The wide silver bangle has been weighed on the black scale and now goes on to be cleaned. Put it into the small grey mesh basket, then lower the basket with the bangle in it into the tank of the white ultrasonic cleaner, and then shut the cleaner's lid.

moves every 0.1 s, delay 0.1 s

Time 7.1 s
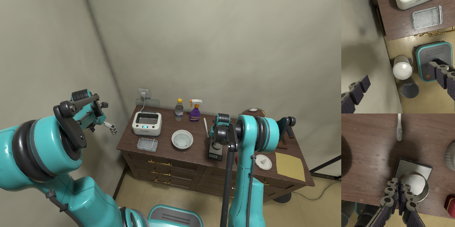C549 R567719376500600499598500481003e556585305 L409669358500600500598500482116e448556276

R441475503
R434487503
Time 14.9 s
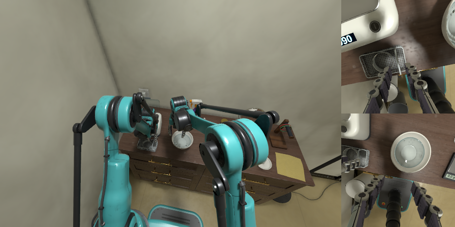C549 R507688371500600500598500482061e532570287 L468715378500600500598500482030e464578314

L501506499
L501515499
L501523500
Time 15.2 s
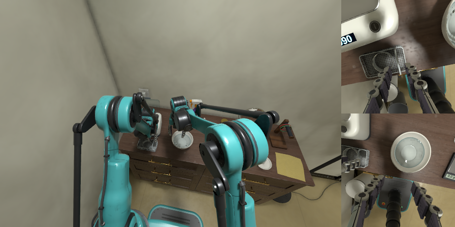C549 R507688371500600500598500482061e532570287 L468717378500600500598500482030e464579316

L501527500
L501525500
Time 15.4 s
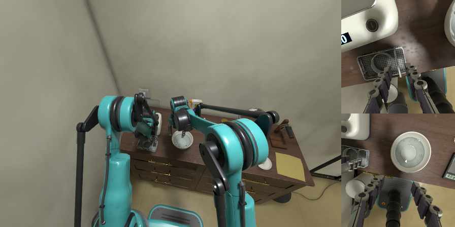C549 R507688371500600500598500482061e532570287 L468720378500600500598500482030e464583319

L501521499
L501512498
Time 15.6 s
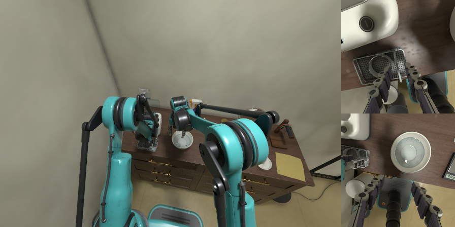C549 R507688371500600500598500482061e532570287 L468726378500600500598500482030e464586321

hold
hold
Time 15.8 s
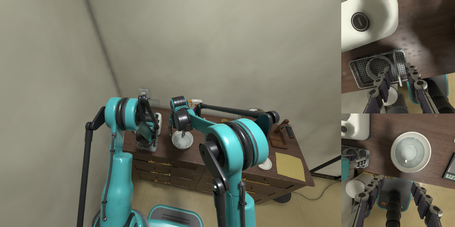C549 R507688371500600500598500482061e532570287 L468728378500600500598500482030e464587322

L501498499500500500470
hold
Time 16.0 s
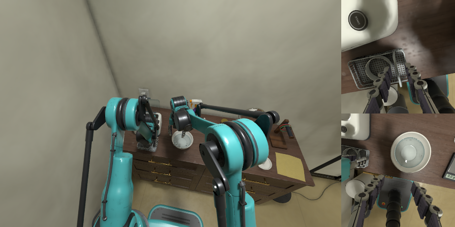C549 R507688371500600500598500482061e532570287 L468728378500600500598500482030e464587322

hold
hold
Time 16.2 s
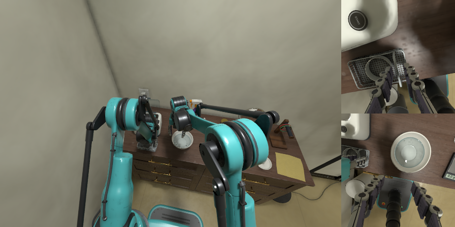C549 R507688371500600500598500482061e532570287 L468728378500600500598500482003e464587322

hold
hold
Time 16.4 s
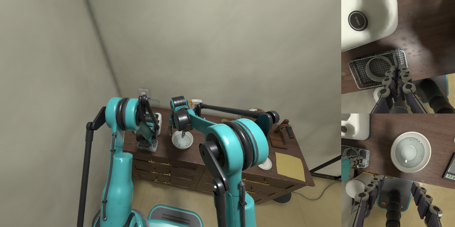C549 R507688371500600500598500482061e532570287 L468728378500600500598500482002e464587322

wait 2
L500489499
L500479499
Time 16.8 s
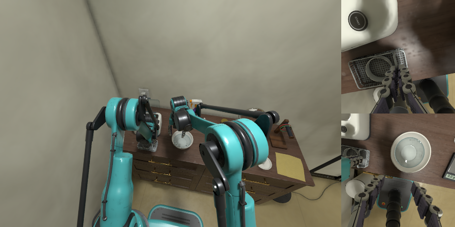C549 R507688371500600500598500482061e532570287 L468726378500600500598500482002e464587322

L500462499
L501450499
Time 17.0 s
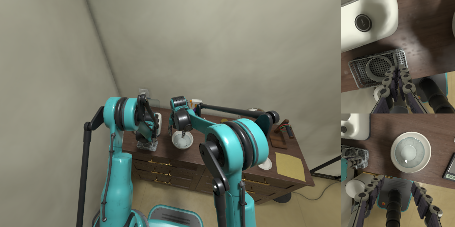C549 R507688371500600500598500482061e532570287 L468720378500600500598500482002e464583319

L501440499
L501436501500499500500
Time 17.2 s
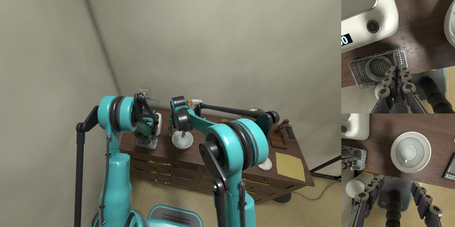C549 R507688371500600500598500482061e532570287 L468712378500600500598500482002e464577313

L500440509500498500500
L499447520500497500500
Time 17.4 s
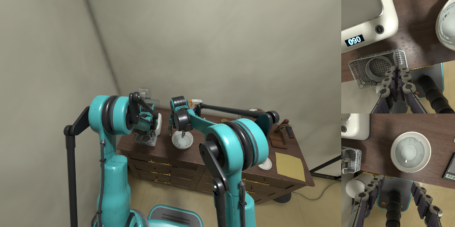C549 R507688371500600500598500482061e532570287 L468700380500600500599500483002e463571307

L499463537500496500500
L498477551501496500500
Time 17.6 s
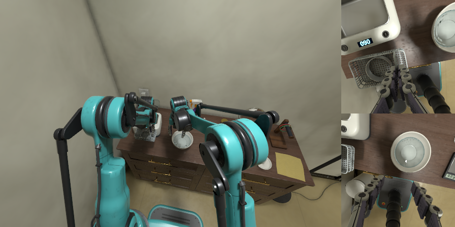C549 R507688371500600500598500482061e532570287 L468694384500600499599500485002e463569305

L498489561501496500500
L498495564501496500500
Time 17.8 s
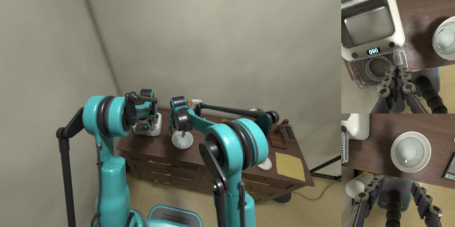C549 R507688371500600500598500482061e532570287 L467692394500600499599500487002e462573309

L498500561501496500500
L498503556501497500500
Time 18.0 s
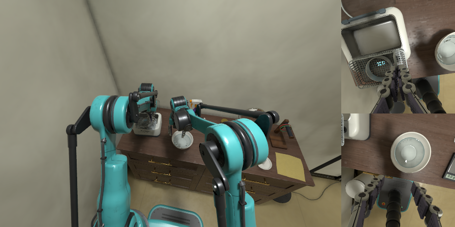C549 R507688371500600500598500482061e532570287 L466692405500600499599499490002e462578314

L499506545501497500500
L499507533
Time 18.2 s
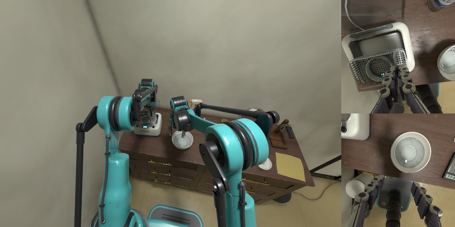C549 R507688371500600500598500482061e532570287 L466693414501600499600499491002e462584320

L500505518
hold
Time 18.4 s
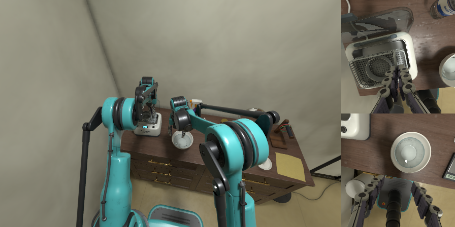C549 R507688371500600500598500482061e532570286 L465695418501600499600499492002e462588322

hold
hold
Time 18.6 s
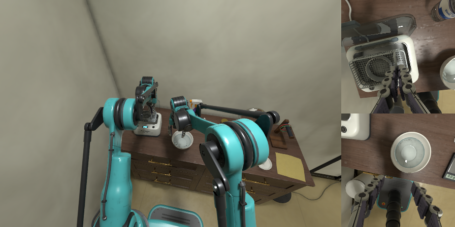C549 R507688371500600500598500482061e532570287 L465695419501600499600499492002e462588323

hold
hold
L501507500501500501500
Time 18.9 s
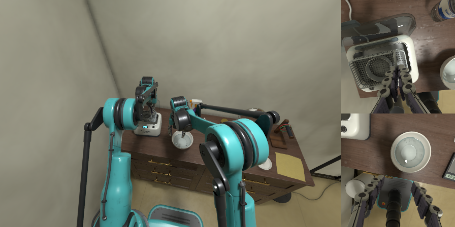C549 R507688371500600500598500482061e532570287 L465695419501600500600499492002e462588323

L501515500
L502525500
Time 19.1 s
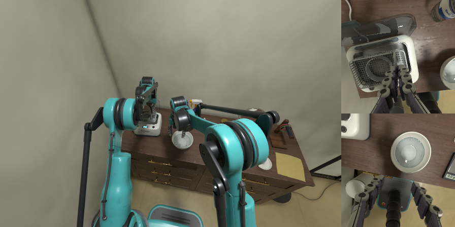C549 R507688371500600500598500482061e532570287 L465697419500600500600500492002e462589324

L501530500
L501531499
